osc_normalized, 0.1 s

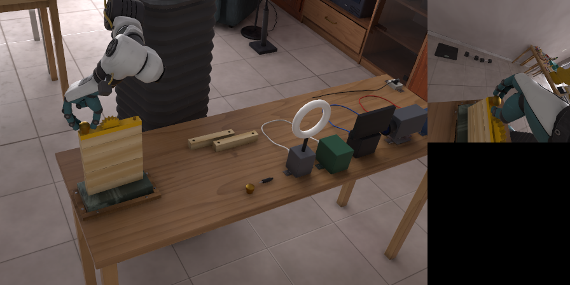R 451 -587 269, 0 0 -100, -72 -69 0, 24, tips 14 27 124, 25 65 126, 6 66 125, -10 43 56, -22 42 51. Base. Camera 1296 -976 968, -55 54 -63, 65 75 8

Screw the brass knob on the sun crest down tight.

[0.000, 0.000, 0.000, 0.001, 0.001, 0.203, 0.42, 0.000, 0.000, 0.000, 0.000, 0.000, 0.000, 0.000, 0.000, 0.000, 0.000, 0.000, 0.000, 0.000, 0.000, 0.000, 0.000, 0.000, 0.000]
